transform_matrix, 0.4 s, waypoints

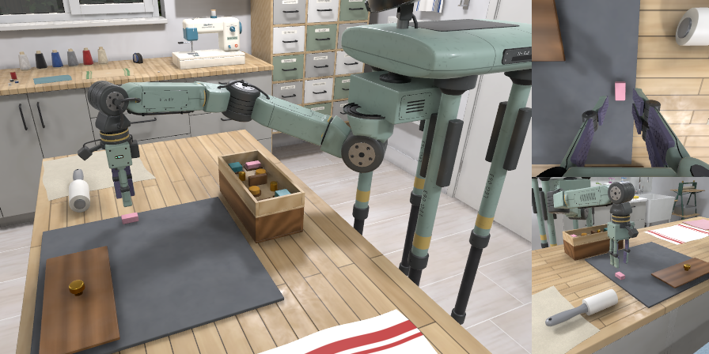R 841 -119 85, 0 0 -100, -1 -100 0, 39. Base. Camera 871 841 585, -35 -82 -45, -92 39 0
matrix: 1.000 -0.006 -0.005 0.841 -0.006 -1.000 -0.004 -0.119 -0.005 0.004 -1.000 0.085; gripper: 0.039
base: 0.000 0.000 0.000

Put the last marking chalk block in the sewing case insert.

matrix: 1.000 -0.006 0.002 0.841 -0.006 -1.000 0.001 -0.119 0.002 -0.001 -1.000 0.059; gripper: 0.035
base: 0.001 0.000 0.000
